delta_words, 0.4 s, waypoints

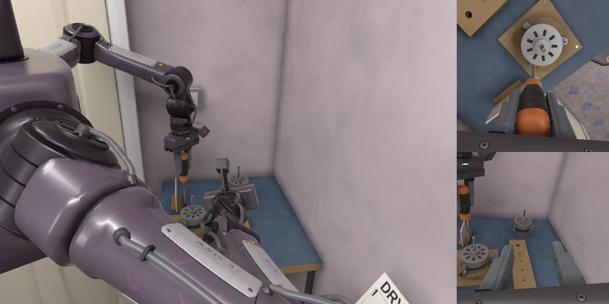R 23 412 677, 12 27 96, 97 -26 -5, 44. L -139 487 927, 0 100 2, -60 1 -80, 29. Base. Camera 707, 1 42 91, 100 -1 0

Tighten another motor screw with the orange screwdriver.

R right 0 L right 1 away 1 ccw 48 close 28 B500500500
